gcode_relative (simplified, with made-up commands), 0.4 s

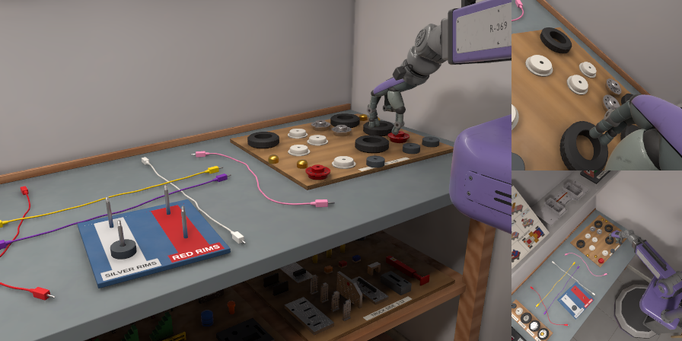R 600 -217 82, 1 1 -100, 100 -3 1, 52, tips 15 14 122, 23 81 123, 7 82 122, -8 31 78, -18 32 70. Base. Camera -196 693 447, 77 -52 -37, -57 -82 -3

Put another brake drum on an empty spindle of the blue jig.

G91 G1 X-25.6 Y-54.0 Z-21.5 A-0.1 B0.0 C-3.0 S52.3
